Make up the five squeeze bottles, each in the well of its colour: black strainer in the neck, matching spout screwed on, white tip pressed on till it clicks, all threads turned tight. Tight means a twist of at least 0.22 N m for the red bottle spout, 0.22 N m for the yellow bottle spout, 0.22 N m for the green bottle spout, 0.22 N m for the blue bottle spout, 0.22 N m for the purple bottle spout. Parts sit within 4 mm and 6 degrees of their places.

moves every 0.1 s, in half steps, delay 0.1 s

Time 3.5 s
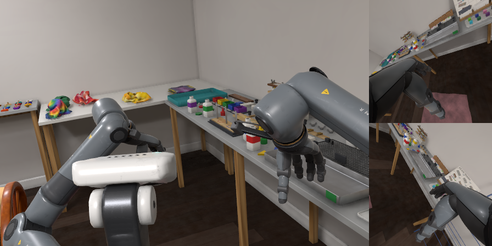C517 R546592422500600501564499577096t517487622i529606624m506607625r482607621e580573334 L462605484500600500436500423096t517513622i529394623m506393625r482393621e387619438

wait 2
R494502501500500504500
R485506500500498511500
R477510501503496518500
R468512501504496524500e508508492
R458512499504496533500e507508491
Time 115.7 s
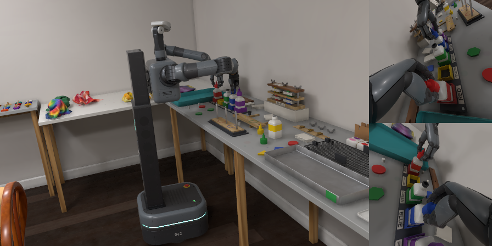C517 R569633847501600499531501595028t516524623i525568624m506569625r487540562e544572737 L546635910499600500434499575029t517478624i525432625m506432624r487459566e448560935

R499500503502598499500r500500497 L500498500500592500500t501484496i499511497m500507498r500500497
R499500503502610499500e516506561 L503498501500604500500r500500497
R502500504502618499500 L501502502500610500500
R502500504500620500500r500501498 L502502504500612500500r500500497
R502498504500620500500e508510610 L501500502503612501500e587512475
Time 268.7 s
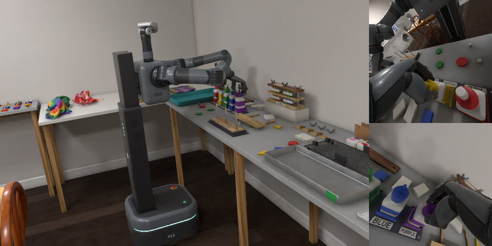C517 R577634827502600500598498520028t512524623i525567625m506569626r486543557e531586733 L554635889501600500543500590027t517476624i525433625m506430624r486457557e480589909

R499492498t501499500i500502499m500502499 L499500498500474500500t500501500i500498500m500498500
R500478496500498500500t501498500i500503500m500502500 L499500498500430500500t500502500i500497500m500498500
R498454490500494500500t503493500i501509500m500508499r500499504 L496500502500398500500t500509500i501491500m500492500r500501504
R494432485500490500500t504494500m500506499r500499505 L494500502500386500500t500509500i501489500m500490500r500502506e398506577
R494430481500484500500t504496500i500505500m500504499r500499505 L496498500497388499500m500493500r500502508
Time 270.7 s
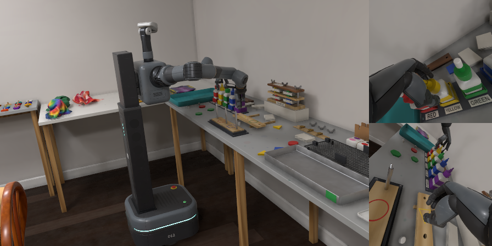C517 R567643774502600500505500600020t517528623i525564624m506565624r487541567e501570698 L554635888500600500412500452050t517487624i527420625m506420624r487459567e455600926

R489536439498454501500r500500501
R491528458499468503500t500499501
R495516474499480503500
R496508486498490501500
hold
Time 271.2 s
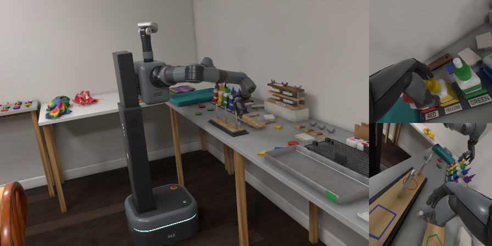C517 R565652759501600501469500595021t517528624i525565624m506566624r487540567e503573699 L554635888500600500412500452050t517487624i527420625m506420624r487459567e455600926

hold
hold
R496510500 Lt500498500i500502500m500502500
R493522499500498500500 Lt500495500i500505500m500505500
R491536500
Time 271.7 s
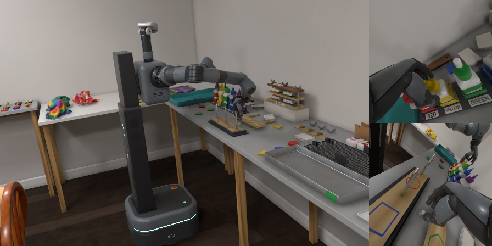C517 R564653759501600500467500595021t517528624i525565624m506566624r487540567e503573699 L554635888500600500412500452049t517486624i526421625m506420624r487459567e455600926

R495540498t500504500i500499500m500498500 L500500500t500495500i499505500m500505500
R497534499t500506500i500496500m500495500 Lt500496500i499506500m500505500
R500520500 Lt500496500i499506500m500505500
R498510501t500505500i500496500m500495500 Lt500496500i499506500m500505500
Rt500505500i500496500m500495500 L500500500t500496500i499506500m500505500
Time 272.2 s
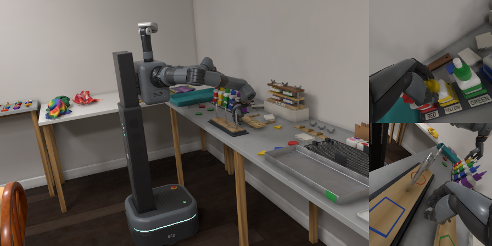C517 R563661759501600500467500594012t517533624i525562624m506561624r487540567e505577699 L554635888500600500412500452034t517480624i526429625m506428624r487459567e455600926

Rt500505500i500496500m500495500 Lt500495500i500502500m500505500
Rt500500499i500496501m500501500 Lt500500499m500505500
Ri500496500 Lt500498500i500503499m500501500
Rt500499499i500495500m500501499 Lt501494499i499506499m500501499
Rt500502499i500498499m500498499 Lt501489499i499507499m500502499r500500497
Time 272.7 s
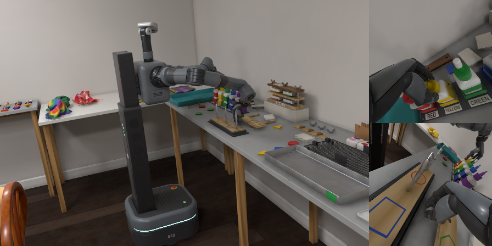C517 R563661759501600500467500594008t517534623i524557625m506561625r487540567e504577699 L554635888500600500412500452030t516479624i525432625m506433625r487459567e455600926

Rt500506499i500498499m500496499r500500499 Lt501490498
Rt501507499i500498499r500500497 Lm500503499r500500497
R501496502t500505499 Lr500500497
R502484506t500505499r500500497 Lr500500497
R503470512t500506498i500497499m500496498r500500497 Lt501491498
